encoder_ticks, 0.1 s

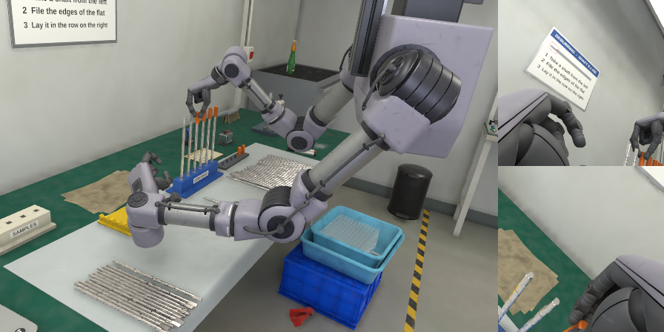R joints 21 25 115 16 -97 16, 533 -396 270, 2 -4 -100, 98 -17 3, 4, tips 15 37 124, 21 55 124, 5 58 125, -12 43 56, -28 41 50. L joints 27 -7 58 105 -72 -48, 550 -76 199, -20 -98 -9, -74 21 -64, 9, tips 15 -29 108, 22 -63 109, 5 -43 74, -11 -40 66, -27 -38 59. Torso joints 479. Base. Camera 258 923 646, 6 -93 -38, -99 -11 11
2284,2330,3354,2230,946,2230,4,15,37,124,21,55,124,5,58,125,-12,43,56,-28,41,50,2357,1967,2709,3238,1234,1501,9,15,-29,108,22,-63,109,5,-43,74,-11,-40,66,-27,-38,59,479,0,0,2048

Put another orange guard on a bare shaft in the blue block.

2282,2328,3356,2225,946,2235,0,15,45,122,21,54,124,5,51,122,-12,43,56,-28,41,50,2357,1967,2710,3238,1234,1502,9,16,-29,108,23,-63,109,5,-43,74,-12,-41,65,-27,-38,59,479,0,0,2048
